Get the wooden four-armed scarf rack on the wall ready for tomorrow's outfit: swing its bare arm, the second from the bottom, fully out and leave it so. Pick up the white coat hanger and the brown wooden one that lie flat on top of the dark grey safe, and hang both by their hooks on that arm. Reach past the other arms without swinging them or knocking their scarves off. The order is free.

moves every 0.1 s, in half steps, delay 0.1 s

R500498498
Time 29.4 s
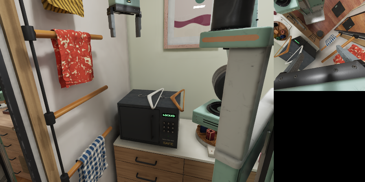C518 R487491406500600500424500435110e567437375

R494504511498502500500
R486512530494504497500
R476524555490506497500
R471534575488508496500
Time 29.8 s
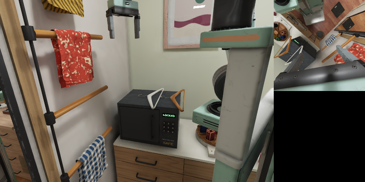C518 R485493410501600497423499437110e564438377

R475544591486510498500
R482550596486512500500
R491556594487514504500
R497562592491518509500
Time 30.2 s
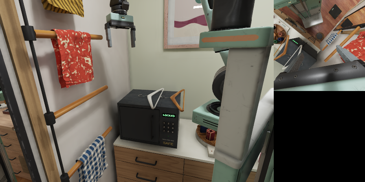C518 R480502428502599487418494443110e551441386

R500570587494522513500
R498578581497526518500
R488584571501528522500
R475586563504530525500
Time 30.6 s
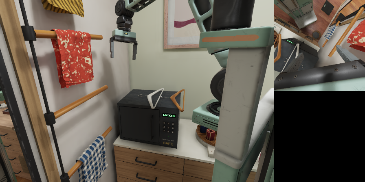C518 R480515444492598483412485455110e546445396

R456586550506532525500
R442584538506532525500
R430586526507530523500
R425588517507528519500
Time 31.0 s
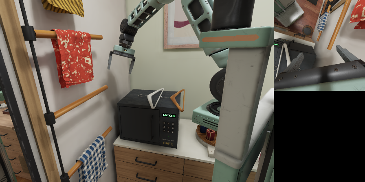C518 R470535456470595490408469476110e542448402

R424588507506522515500
R431586502505516511500
R444584498503510505500
R454582495
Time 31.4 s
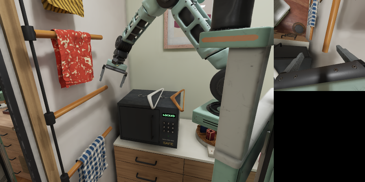C518 R456554459461592498409461489110e533455408

R479566491
R508548487
R533522481502504498500
R546506474503510494500
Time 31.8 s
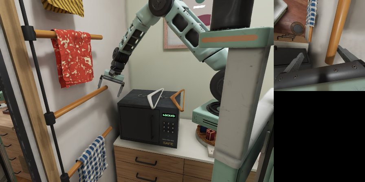C518 R453567458461592500408461490110e526461412

R560500462503514490500
R574498450504516486500
R586496436505520482500
R594494425503522478500
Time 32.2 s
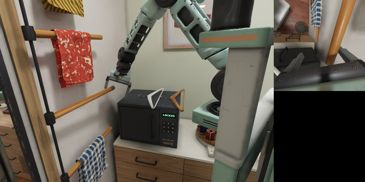C518 R465566451467594506406467500110e530455405

R593492412501524476500
R590492408501524476500
R583492401499524476500
R580492396497524475500
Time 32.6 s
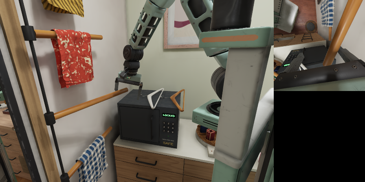C518 R484565436483598513403481517110e535447388

R572492391496524475500
R567492386494524475500
R560490381491526477500
R550490380491526477500
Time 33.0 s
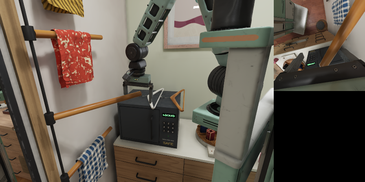C518 R498563415501599511406497535110e543443375

R542490375489526476500
R533490371487524478500
R523490370482526481500
R513488369481526481500e502500474
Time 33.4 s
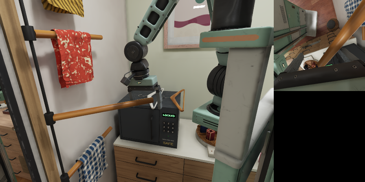C518 R506561392516599502416513552110e549441369

R503488369480528483500e494504471
R493488366480528485500
R485490368477528489500
R476490373477528491500
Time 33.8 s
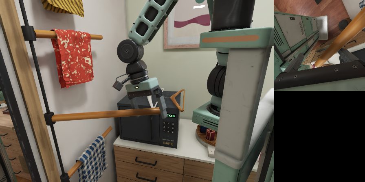C518 R506560367526595485431529566110e549441364

R472490387479526493500
R469490405480524495500
R472490427484518498500
R476492444488514500500
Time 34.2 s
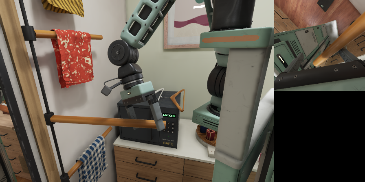C518 R502558346526591468446542573110e545443360

R478494454490510501500
R481494463492508501500
R482494469494506501500
R486494474494504501500
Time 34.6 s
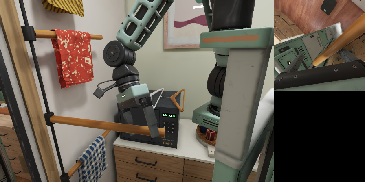C518 R498558339524589461453546575110e543444358

R487496478
hold
hold
R494494489
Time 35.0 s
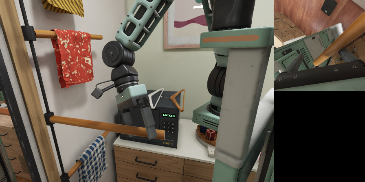C518 R497558337523588459456547577110e542444358

R493482505
R494462525
R491434545499498504500
R491422559501504504500
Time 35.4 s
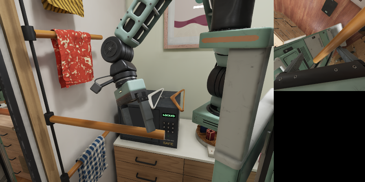C518 R496553341523588458455548575110e544443360

R495440574505516509500
R502468587508526515460
R509492592510532518460
R509498592510534518460
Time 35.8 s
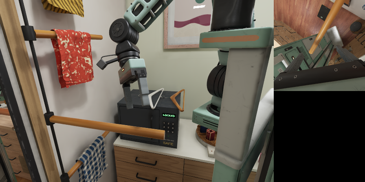C518 R495543356511591459462541583110e555439368

R509500592512536518460
R509500590512536518489
R509500592512536518500
R509500592512536516500
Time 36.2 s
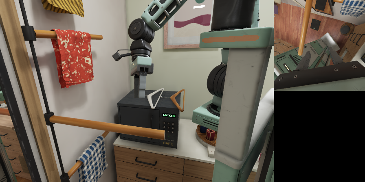C518 R497543376489593466479532593060e567437375

R509498592512536516500
R509498592512534518500
R509498590510534518500
R508498584510532516500
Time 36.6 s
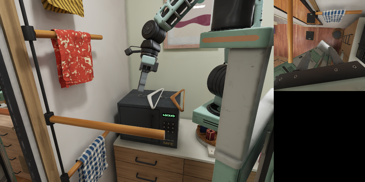C518 R499543395471593477500523597060e576437378

R506498568508526511500e523500511
R505500547507518509500e515500508
R503500525503510505500
hold
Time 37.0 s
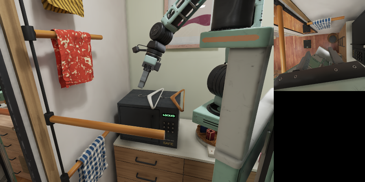C518 R500543408460591487514520597060e580437380

R500498498502500500500
hold
hold
hold
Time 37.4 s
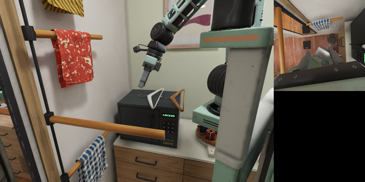C518 R500543408460591488515519597060e581437380

hold
R499498496
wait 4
R498498502502502500500
R493498507504504501500
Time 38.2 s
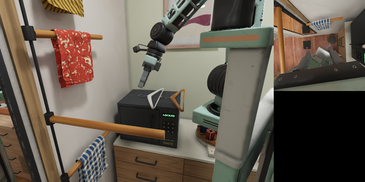C518 R500543408460591488515519597060e581437380

R488500514506506503500
R485500522508508503500
R480500529510510503500
R476500537512512504500
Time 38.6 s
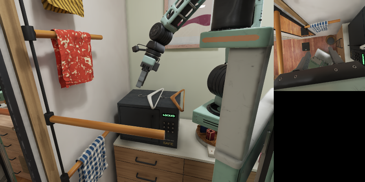C518 R498543411458591493519516597060e579437379

R473500545513516506500
R472500553515518506500
R471504558515520506500
R471506562517522507500
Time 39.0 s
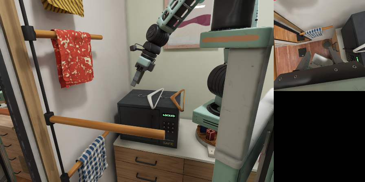C518 R492543420455589506528508596060e573437378

R472508571517524507500e449506507
R475512575517524507500e449508519
R479518588517528507500e445510530
R480522596519530507500e442514540
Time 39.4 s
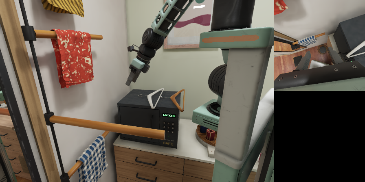C518 R487545433453586522542500591060e563438379

R487522591517530507500e449516543
R495524588515530506500
R502528587513532506500
R509532588511532506500
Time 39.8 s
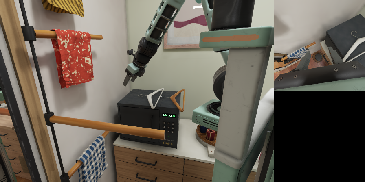C518 R483550452457580541560492580060e551441387

R516534587509534507500e476526569
R524534584509534507500e487528575
R533534582509536507500e495530578
R538532574507534507500e501530577
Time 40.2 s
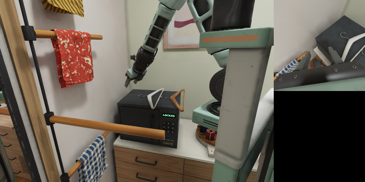C518 R486557471465575556578490562060e545447401

R545532569505534507500e509530576
R549532566503536507500e517532575
R552530560503536507500e524534570
R553526552503534507500e529532565
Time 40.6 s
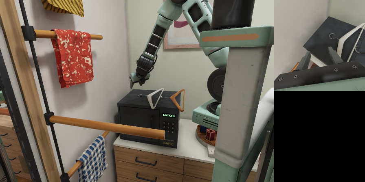C518 R494564486477572566591492541060e547453416

R554524546501532506500e532530559
R551520540501530506500e535528554
R550516533501528504500e536526548
R547514527499526504500e535524539
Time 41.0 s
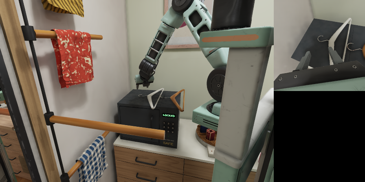C518 R504569496488571570598496521060e553459429

R543512522499522504500e534522533
R538510518499520504500e530518529
R531504512500516502500e525514522
R523504509500512502500e520512517
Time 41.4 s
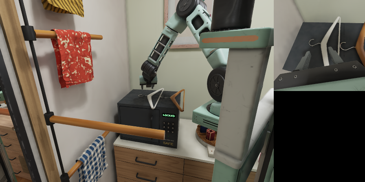C518 R514573502499570571600499502060e560463436

R516502504500508502500e513508510
R508500501e505504505
Re502500502
hold
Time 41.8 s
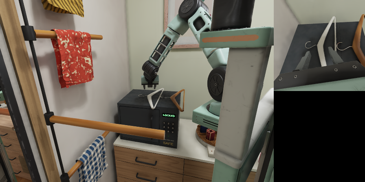C518 R517574504503571571600500496060e563465439

hold
hold
R501518504
R500538512
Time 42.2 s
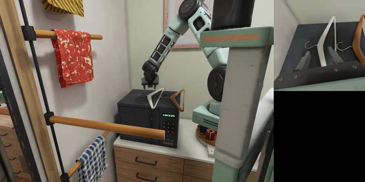C518 R517574504503571571600500496060e563465439

R501560520
R501566522
R503562521
R502546516
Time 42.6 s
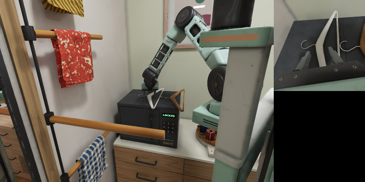C518 R517586509503571570600500496060e561474446

R500530512
R499522506
R500512502
hold
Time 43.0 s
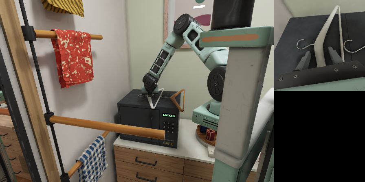C518 R518593512503571570600500496060e560481451

hold
R501496496500500500493
hold
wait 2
R500498498500500500493
